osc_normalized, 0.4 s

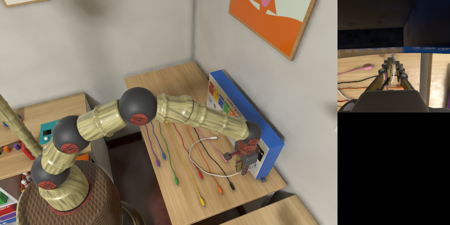R 729 -267 62, 10 -2 -100, -17 -99 0, 11. Camera 242 -584 989, 29 62 -72, 88 -48 -6

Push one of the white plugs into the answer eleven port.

[0.046, 0.005, -0.013, 0.000, 0.000, 0.000, 1.00]
